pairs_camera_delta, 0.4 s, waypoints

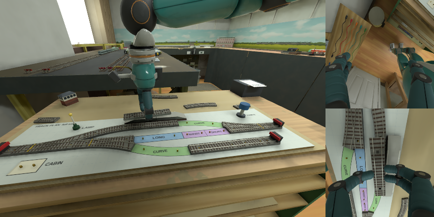R -46 15 356, 0 86 52, -23 -50 83, 20, tips 0 -21 130, 12 17 131, -12 17 132. L -388 37 -241, 0 87 50, 79 -31 53, 126, tips 0 75 145, 12 -74 147, -12 -74 147. Base. Head -43 30. Camera 256, 0 -87 -49

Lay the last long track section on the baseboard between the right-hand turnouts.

R: position x=-9 y=+20 z=-7 rotation rx=+0.1 ry=+4.8 rz=+3.1 grip=-15 thumb thumb_x=+0 thumb_y=+10 thumb_z=-5 index index_x=+0 index_y=-8 index_z=-4 middle middle_x=+0 middle_y=-8 middle_z=-4 | L: position x=+0 y=+0 z=+0 | base forward=+0 left=+0 turn_left=+0.0 | head pan=+0.2 tilt=-0.1
